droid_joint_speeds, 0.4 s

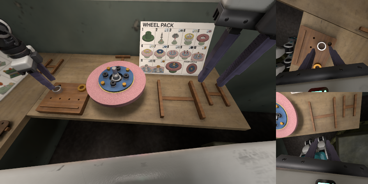R joints 148 52 -111 123 -47 95 90, 300 -210 303, 0 0 -100, -42 -91 0, 35. L joints 99 57 -103 77 -84 86 -49, 523 408 99, 0 0 -100, 94 35 0, 56. Torso joints 386. Base. Head -5 54. Camera 143 -7 485, 58 -6 -81, -9 -100 0

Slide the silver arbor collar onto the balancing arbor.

[0.00, 0.00, 0.00, 0.00, 0.00, 0.00, 0.00, 0.73, -0.02, 0.02, 0.00, -0.01, -0.01, -0.02, -0.03, 0.56, 0.000, 0.000, 0.000, 0.000, 0.00, 0.00]
